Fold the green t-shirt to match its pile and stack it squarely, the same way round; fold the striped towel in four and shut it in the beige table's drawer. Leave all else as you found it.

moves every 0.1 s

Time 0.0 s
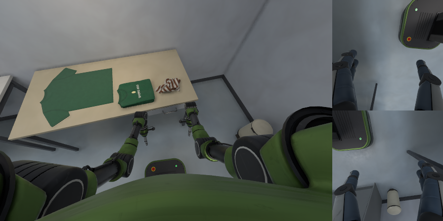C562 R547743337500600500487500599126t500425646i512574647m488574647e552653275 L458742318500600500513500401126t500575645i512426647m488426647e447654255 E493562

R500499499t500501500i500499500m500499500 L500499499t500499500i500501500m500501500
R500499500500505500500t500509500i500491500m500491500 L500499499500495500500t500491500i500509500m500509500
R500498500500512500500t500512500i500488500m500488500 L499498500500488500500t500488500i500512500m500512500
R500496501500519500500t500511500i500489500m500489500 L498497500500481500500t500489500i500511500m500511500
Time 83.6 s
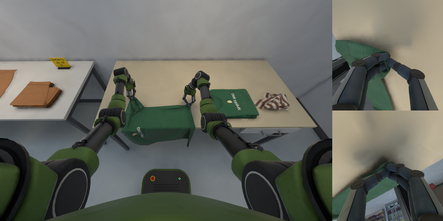C558 R544690382500591460585479451000t500495641i512507644m488507644e557628308 L432688396500594466528533590000t500506642i512494644m488496643e437624311 E500557

B524496500
B517497500
B509498500
hold
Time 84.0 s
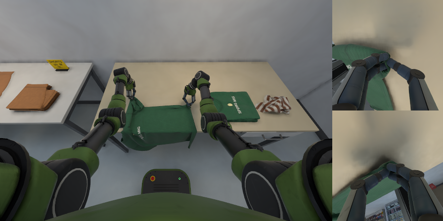C558 R545690382500591459585479451000t500495641i512507644m488507644e558628309 L432688396500594466528533590000t500506642i512494644m488496643e437624312 E500557

hold
hold
hold
hold
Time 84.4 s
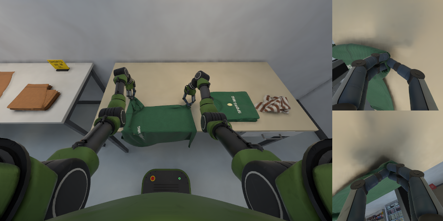C558 R545690383500592460585479451000t500495641i512507644m488507644e558628310 L432688397500594466528532590000t500506642i512494644m488496643e437623314 E500557

hold
hold
hold
hold
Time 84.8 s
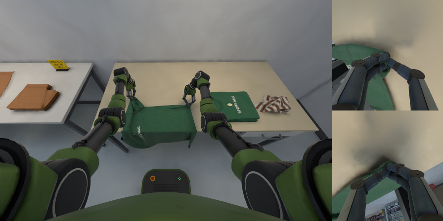C558 R545690383500592460585479451000t500495641i512507644m488507644e558628310 L432688397500594466528533590000t500506642i512494644m488496643e437623314 E500557

hold
hold
hold
hold
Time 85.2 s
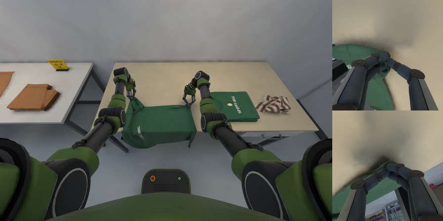C558 R545690383500591460585479451000t500495641i512507644m488507644e558628310 L432688397500594466528533590000t500506642i512494644m488496643e437623314 E500557

hold
hold
hold
hold
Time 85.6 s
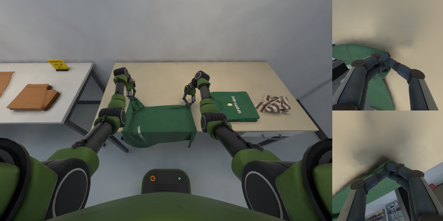C558 R545690383500592460585479451000t500495641i512507644m488507644e558628310 L432688397500594466528533590000t500506642i512494644m488496643e437623314 E500557

hold
hold
hold
hold
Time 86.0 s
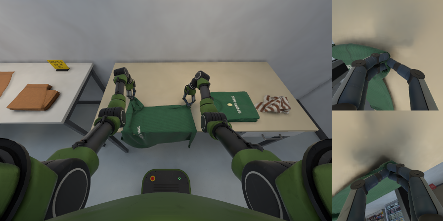C558 R545690383500592460585479451000t500495641i512507644m488507644e558628310 L432688397500594466528533590000t500506642i512494644m488496643e437623314 E500557

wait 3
B504500500
B511499500
B519498500
B526497501
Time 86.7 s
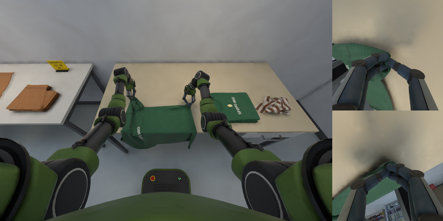C558 R545690384500592460585479451000t500495641i512507644m488507644e558628312 L432688398500594466528532590000t500506642i512494644m488496643e437623315 E500557

B533497501
B539496501
B544495500
B547495500
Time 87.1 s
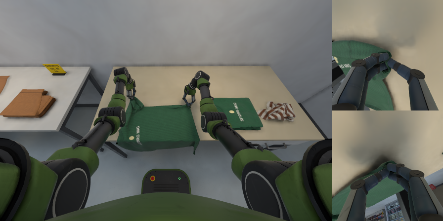C558 R545690383500592460585479451000t500495641i512507644m488507644e558628311 L432688397500594466528533590000t500506642i512494644m488496643e437623314 E500557

B550495501
B552495501
B553495501
B552495501
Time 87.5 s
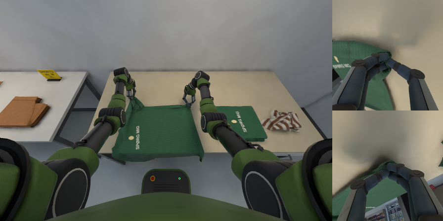C558 R545690383500592460585479451000t500495641i512507644m488507644e558628310 L432688397500594466528533590000t500506642i512494644m488496643e437623314 E500557

B551495501
B548495501
B544495500
B539496500
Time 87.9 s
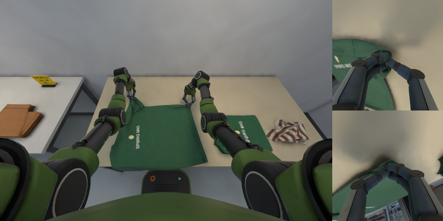C558 R545690383500591460585479451000t500495641i512507644m488507644e558628309 L432688397500594466528533590000t500506642i512494644m488496643e437624313 E500557

B534496500
B528497501
B521498501
B513499500
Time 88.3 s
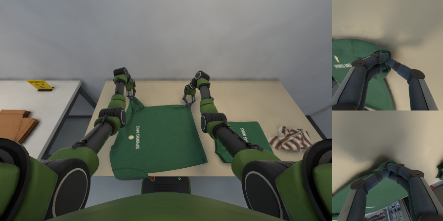C558 R544690382500591460585479451000t500495641i512507644m488507644e557628309 L432688396500594466528533590000t500506642i512494644m488496643e437624312 E500557

hold
hold
hold
B500500500
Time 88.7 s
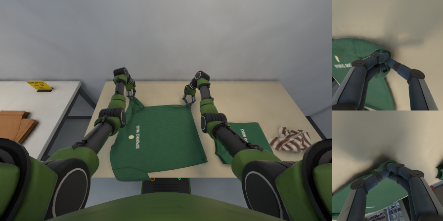C558 R545690383500592460585479451000t500495641i512507644m488507644e558629310 L432688397500594466528532590000t500506642i512494644m488496643e437624314 E500557

hold
hold
hold
hold
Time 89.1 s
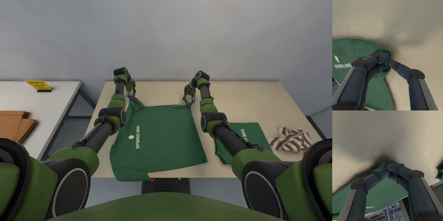C558 R545690383500591460585479451000t500495641i512507644m488507644e558628310 L432688397500594466528533590000t500506642i512494644m488496643e437623313 E500557

hold
hold
hold
hold
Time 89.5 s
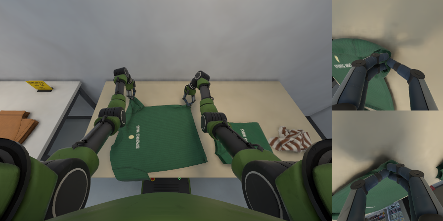C558 R545690383500592460585479451000t500495641i512507644m488507644e558628310 L432688397500594466528533590000t500506642i512494644m488496643e437623314 E500557

R499501499 L500501502503501500500
R497502498 L499503505506501500500
R496504498 L498505508508502500500
R496504498 L497506510509502500500
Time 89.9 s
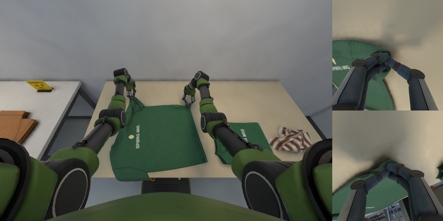C558 R544691383500592460585479451000t500495641i512507644m488507644e557628310 L432689399499596471529528591000t500506642i512494644m488496643e437625313 E500557

R496504499 L497506510509502499500
R496504499 L498506510509502499500
R496504499 L498506510509502499500
R496504498 L498506510509502500500
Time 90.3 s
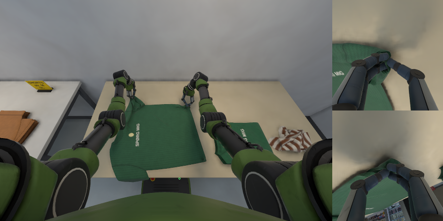C558 R543692383500591460585479451000t500495641i512507644m488507644e557628310 L431692403500598480531519593000t500506642i512494644m488496643e437626311 E500557

R496504498500501500500 L498506510509502500500
R496504498 L498505510509502500500
R496505498 L498506510509501499500
R495504499 L498506510509501499500
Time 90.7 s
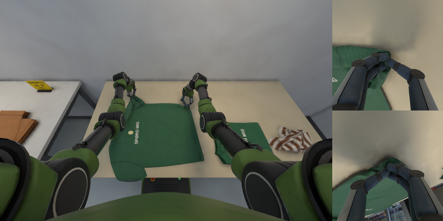C558 R541694383500591459584478451000t500495641i512507644m488507644e556628310 L430694407500600490533509594000t500506642i512494644m488496643e436627310 E500557

R495505499 L498507510509502499500
R496504499 L498506509508502500500t500480488i500517492m500516492
Rt500510494i500492495m500491495 L498504506506501500500t500489494i500509496m500507496
R499501498t500492502i500508501m500508501 Lt500508501i500492501m500490501
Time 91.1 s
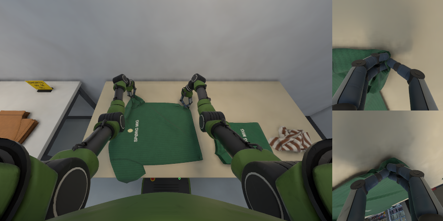C558 R540696383500591459584478451000t500495641i512507644m488507644e556627311 L429696410500600499535501594000t500506642i512494644m488496644e436628309 E500557

Rt500478504i500520502m500519502 Lt500522504i500480503m500479503
Rt500475505i500522503m500521503 Lt500525504i500477503m500476503
Ri500516502 Lt500518503i500483502
Ri500507501m500507501 Lt500507501i500493501m500492501
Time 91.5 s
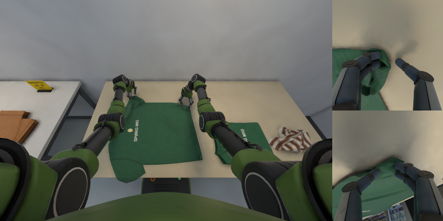C558 R540696383500591459584479451036t500473645i512526646m488526647e555628311 L429696411500600500535500594037t500528645i512474647m488474647e436629309 E500557

Lt500501500i500498500m500498500
Rt500498500
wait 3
R501497499501500500500 L500497499501501500500
R503490503506500500500 L499489499503502500500
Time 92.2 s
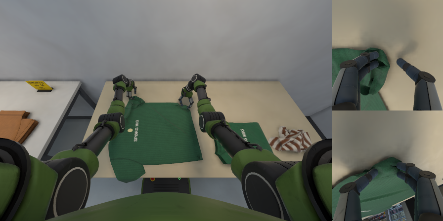C558 R540696383499592460584479450041t500470646i512528647m488528647e556628311 L429696411500600501535499594040t500529645i512472647m488472647e436629309 E500557

R506481508511500500500t500501500 L498480499506503500500
R508473511516500500500 L496473499508503500500
R510470512518500500500 L496471499509504500500
R510469512518500500500 L496470499509504500500
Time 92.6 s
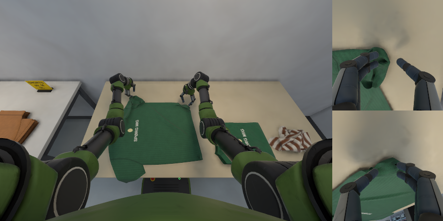C558 R542688387499597476584488447040t500471646i512528647m488528647e557633305 L428688411500600509539491592040t500529645i512472647m488472647e435633305 E500557

R510470512518500499500 L496470500509504501500
R510470512518500499500 L496470500509504501500
R510472511517500499500 L495471500508503500500
R507480508512500500500 L496479500506502500500
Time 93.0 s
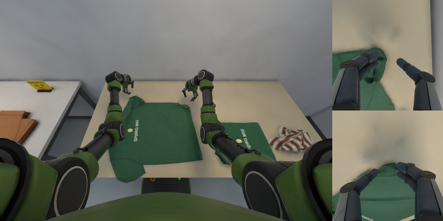C558 R546678392500600496584498446040t500471646i512528647m488528647e558638300 L426678412500598519543483589040t500529645i512472647m488472647e435636301 E500557

R504489504
R501496501 L500496499
R500499500501500500500
hold
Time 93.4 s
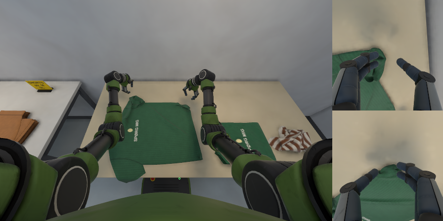C558 R546677393500600500584500446040t500471646i512528647m488528647e558639299 L426677412500598521543481588040t500529645i512472647m488472647e434636300 E500557

hold
R500501492500503500500t500492500i500508500m500509500 L500501493499499500500t500508500i500492500m500491500
R500503486500507500500t500484500i500517500m500517500 L499503487498497500500t500517500i500483500m500483500
R500505481500509500500t500476500i500524500m500524500 L499505483498496500500m500484500
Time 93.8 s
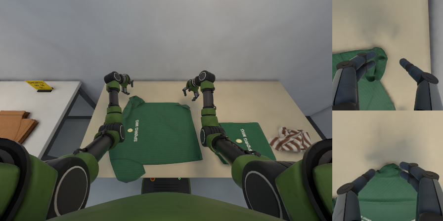C558 R546678391500600500582500442060t500461646i512538647m488538647e558640296 L426678410500598520542482589060t500539646i512462647m488462647e435637299 E500557

R500506480500510500500t500473500i500527500m500527500 L499505482498495499500
R500506480500510500500t500476500i500524500m500524500 L499506481497495499500
R500506480500510500500t500482499i500518499m500518499 L498506482497494499500
R500506480500510500500 L499506481497494500500
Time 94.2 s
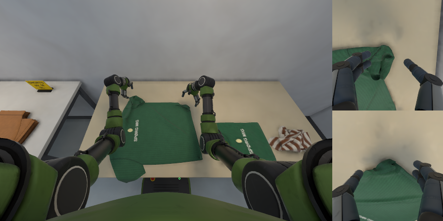C558 R546680384500600500575500433116t500433646i512566647m488566647e557645290 L426680404500599517536484592073t500546645i512456647m488456647e435641295 E500557

R500506480500511500500m500505499 L499505482497495500500
R500506480500511500500 L499506481497495500500
R500506480500510500500 L499505482497495500500
R500506480500510500500 L499506481497495499500
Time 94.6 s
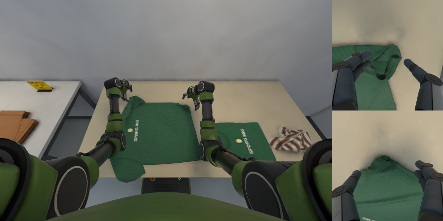C558 R546682378500600500566500425121t500430645i512568646m488569647e557649282 L425682398499599513530487594073t500546645i512455647m488455647e436644291 E500557

R500506480500510500500 L499505482497495499500
R500506480500510500500 L499506481496495499500
R500506480500510500500 L499506482496495500500
R500506480500510500500 L499506482497495500500
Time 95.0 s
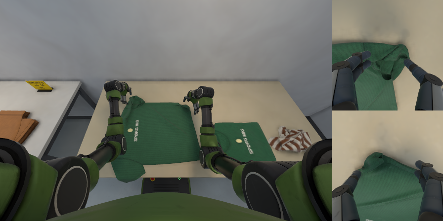C558 R546684372500600500557500418121t500430645i512568646m488569647e556652275 L425684392499600509525491596073t500546645i512455647m488455647e437646287 E500557

R500506480500511500500 L499506482497494500500
R500506479500511500500 L499506481497494500500
R500506480500511500500 L498505481497494500500
R500506480500510500500 L499506481497495499500
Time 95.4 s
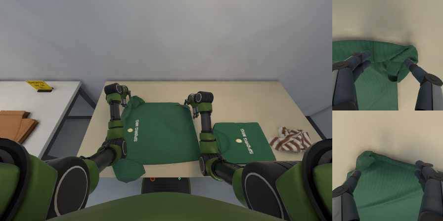C558 R546686366500600500546500411121t500430645i512568646m488569647e556654268 L424686386499600506518494598073t500546645i512455647m488455647e438648283 E500557

R500506480500510500500 L498505482497495499500
R500506480500510500500 L499506482497495499500
R500505480500510500500 L499506482497495500500
R499506480500510500500 L499506482497495500500
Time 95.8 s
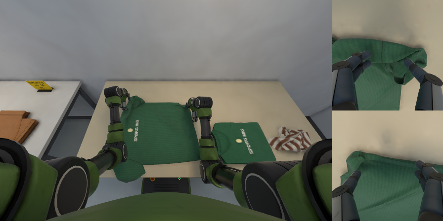C558 R546688359500600500535500406121t500430645i512568646m488569647e555656260 L424688381500600503512497599073t500546645i512455647m488455647e438650279 E500557

R500506481500510500500 L499506482497495500500
R500509486 L499508487
R501513492 L499511493
R501515497 L500514497
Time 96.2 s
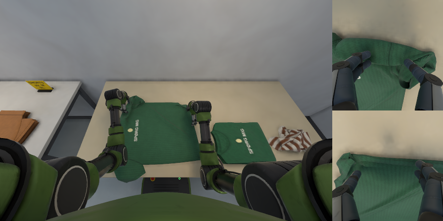C558 R546692356500600500529500404121t500430645i512568646m488569647e555657255 L423692377500600501509499600073t500546645i512455647m488455647e439651276 E500557

R501516499 L500515499
R501516499 L500515499
R501514499 L500514499500500500500
R501510499 L500509499
